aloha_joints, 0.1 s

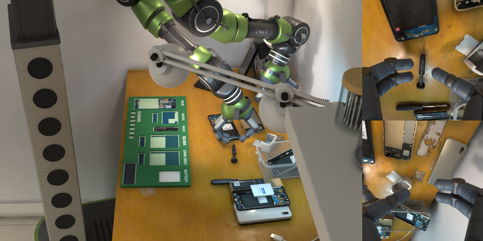R joints -13 27 48 -5 -107 2, 556 -139 107, 14 -7 -99, 97 22 12, 36, tips 0 -27 130, 12 26 130, -12 26 131. L joints -54 19 45 -36 -32 -120, 407 -182 32, -2 -6 -100, 93 -36 0, 26, tips 0 22 129, 12 -21 131, -12 -21 131. Torso joints 792. Base. Camera -116 -1398 1054, 23 78 -58, 96 -28 0
[-0.944, 0.332, 0.779, -0.631, -0.558, -2.097, 0.21, 0.000, 0.022, 0.129, 0.012, -0.021, 0.131, -0.012, -0.021, 0.131, -0.222, 0.467, 0.832, -0.085, -1.871, 0.039, 0.29, 0.000, -0.027, 0.130, 0.012, 0.026, 0.130, -0.012, 0.026, 0.131, 0.792, 0.000, 0.000, 0.000]

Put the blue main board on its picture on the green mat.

[-0.920, 0.260, 0.910, -0.595, -0.638, -2.135, 0.21, 0.000, 0.023, 0.129, 0.012, -0.022, 0.131, -0.012, -0.021, 0.131, -0.222, 0.465, 0.835, -0.085, -1.873, 0.040, 0.29, 0.000, -0.027, 0.129, 0.012, 0.026, 0.130, -0.012, 0.026, 0.131, 0.792, 0.000, 0.000, 0.000]
